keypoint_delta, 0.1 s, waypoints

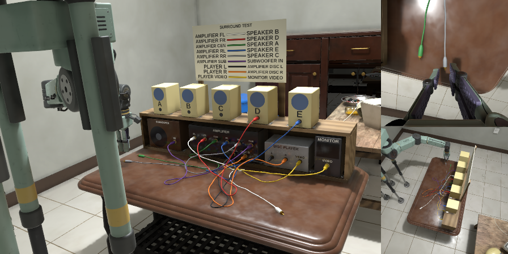R -327 487 1439, -3 100 1, -29 0 -96, 23. Base. Camera 562, -2 28 96, 100 8 0

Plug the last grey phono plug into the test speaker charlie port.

R509522496498500501498500501 B500501500
